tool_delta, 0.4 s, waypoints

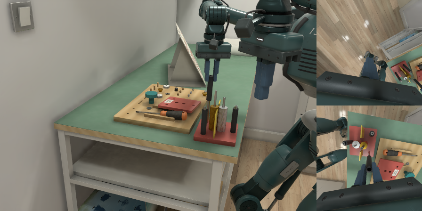R 187 320 1019, 0 100 0, -100 0 -5, 17. L 207 207 565, 0 100 0, -45 0 89, 0. Base. Camera 1310, 1 39 92, 100 -1 0

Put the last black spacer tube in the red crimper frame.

R500500535500500499493 L497558501500500510501 B500500500
